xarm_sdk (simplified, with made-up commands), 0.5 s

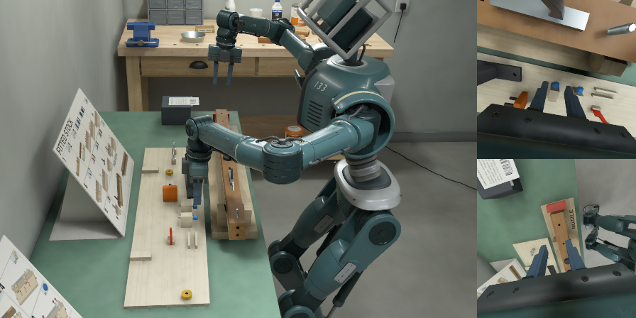R 373 -312 1082, 8 9 -99, -100 1 -8, 35. L 467 186 928, 4 0 -100, 0 100 0, 32. Base. Camera 489 1491 1733, -9 -88 -47, -100 8 3
right.set_servo_cartesian([373.0, -312.0, 1081.8, -175.2, 5.2, -90.1])
right.set_gripper_position(270)
left.set_servo_cartesian([467.2, 186.1, 928.0, -180.0, 2.3, 179.9])
left.set_gripper_position(249)
base.move(0.0, 0.0, 0.0)

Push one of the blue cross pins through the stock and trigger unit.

right.set_servo_cartesian([373.1, -311.8, 1081.6, -175.2, 5.2, -90.1])
left.set_servo_cartesian([466.7, 186.3, 899.9, -180.0, 2.2, 179.9])
base.move(-0.1, 0.1, 0.0)
